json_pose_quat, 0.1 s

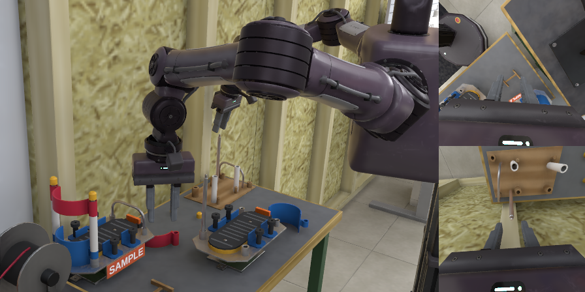R 585 -488 205, 24 -6 -97, 26 97 0, 36. L 465 298 278, 0 -1 -100, 87 50 0, 32. Base. Camera 114 1161 760, 26 -90 -34, -96 -29 5
{"right": {"position": [0.585, -0.488, 0.205], "rotation": [0.121, 0.128, 0.984, -0.015], "gripper": 0.036}, "left": {"position": [0.465, 0.298, 0.278], "rotation": [0.001, 0.499, 0.867, -0.003], "gripper": 0.032}, "base": [0.000, 0.000, 0.000]}

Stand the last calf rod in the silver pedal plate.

{"right": {"position": [0.585, -0.487, 0.174]}}
